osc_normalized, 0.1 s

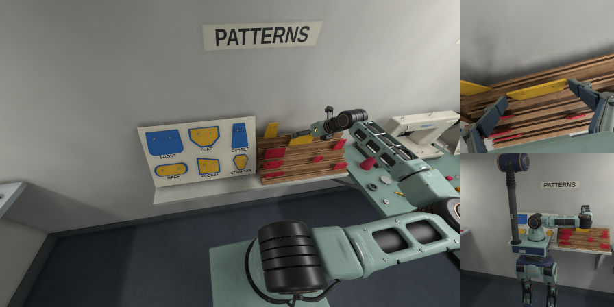R 540 -382 217, 60 0 -80, 0 -100 0, 138. Base. Head -10 48. Camera -3 121 764, 66 -12 -74, -17 -98 0

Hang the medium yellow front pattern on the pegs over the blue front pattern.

[0.013, 0.003, -0.014, 0.000, 0.000, 0.000, -1.00, 0.000, 0.000, 0.000, 0.000, 0.000]
